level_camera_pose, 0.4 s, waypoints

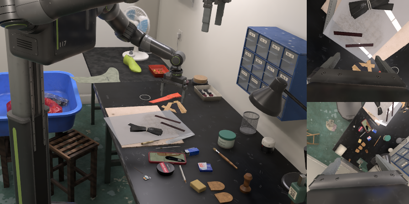R 211 271 1163, 0 100 0, 47 0 88, 110. L 166 788 1710, -2 100 -1, -84 -1 54, 110. Camera 928, 4 43 90, 100 -9 0
R553568541500600500547500588110 L541697677498600499416499554110

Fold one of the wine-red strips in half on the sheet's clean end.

L539704677500600500410500543110
